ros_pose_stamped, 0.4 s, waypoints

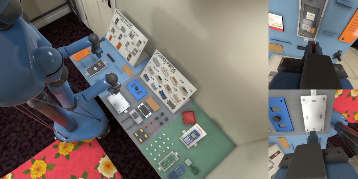R 367 -271 135, 0 0 -100, -99 -15 0, 0. L 460 105 95, 0 0 -100, -8 100 0, 14. Base. Camera 151 -775 1407, 25 31 -92, 79 -62 0
right_pose: {position: {x: 0.3668, y: -0.2711, z: 0.1354}, orientation: {x: 0.760, y: -0.650, z: 0.000, w: 0.003}}
right_gripper: {position: 0.0000}
left_pose: {position: {x: 0.4602, y: 0.1048, z: 0.0953}, orientation: {x: -0.040, y: 0.999, z: 0.002, w: 0.001}}
left_gripper: {position: 0.0138}
base: {forward: 0.0000, left: 0.0000, turn_left: 0.000}

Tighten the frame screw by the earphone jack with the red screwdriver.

right_pose: {position: {x: 0.3671, y: -0.2709, z: 0.1353}, orientation: {x: 0.759, y: -0.650, z: 0.000, w: 0.003}}
right_gripper: {position: 0.0004}
left_pose: {position: {x: 0.4605, y: 0.1045, z: 0.0982}, orientation: {x: -0.144, y: 0.990, z: 0.002, w: 0.000}}
left_gripper: {position: 0.0005}
base: {forward: 0.0000, left: -0.0001, turn_left: 0.000}
